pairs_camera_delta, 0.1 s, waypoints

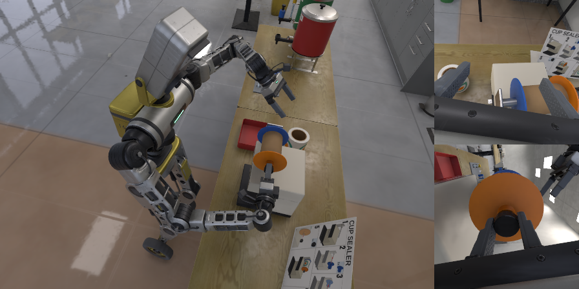R 199 98 989, 23 -74 63, -9 -66 -75, 34. L 278 -154 1020, 64 72 28, -48 66 -58, 110. Base. Camera 1134, 5 -63 -77

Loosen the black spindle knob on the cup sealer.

R: position x=+0 y=-1 z=+1 rotation rx=+0.2 ry=-0.1 rz=+0.0 grip=+10 | L: position x=+0 y=+0 z=+1 | base forward=+0 left=+0 turn_left=+0.0
